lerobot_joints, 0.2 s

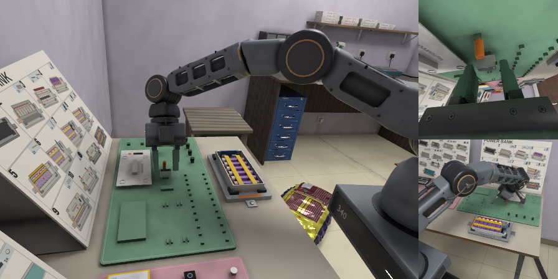R joints 25 61 57 26 82 47, 591 -159 844, -8 53 -85, -99 -15 0, 36. Torso joints 450. Base. Camera 555 385 1192, -10 -89 -44, -99 7 9
{"j1.pos": 25.3, "j2.pos": 61.4, "j3.pos": 57.3, "j4.pos": 26.5, "j5.pos": 81.8, "j6.pos": 47.2, "grip.pos": 38, "t1.pos": 450.3, "forward.pos": 0.0, "left.pos": 0.0, "turn_left.pos": 0.0}

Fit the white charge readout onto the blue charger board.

{"j1.pos": 25.3, "j2.pos": 61.4, "j3.pos": 57.3, "j4.pos": 26.5, "j5.pos": 81.8, "j6.pos": 47.2, "grip.pos": 0, "t1.pos": 450.3, "forward.pos": 0.1, "left.pos": 0.0, "turn_left.pos": 0.0}
